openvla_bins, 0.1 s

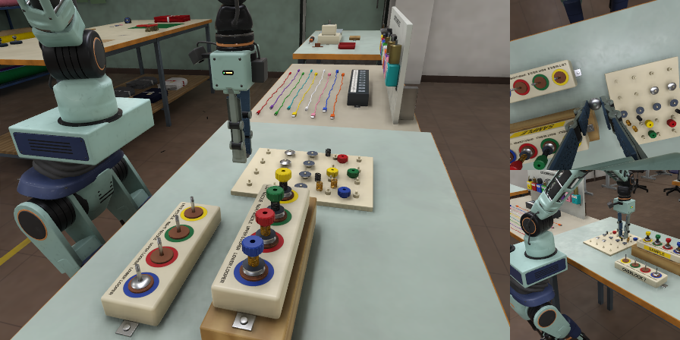R -25 -42 695, 4 89 46, 25 -46 85, 27. Base. Camera 1277, -3 -89 -46

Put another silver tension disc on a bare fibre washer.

118 135 114 127 130 128 43 128 128 128
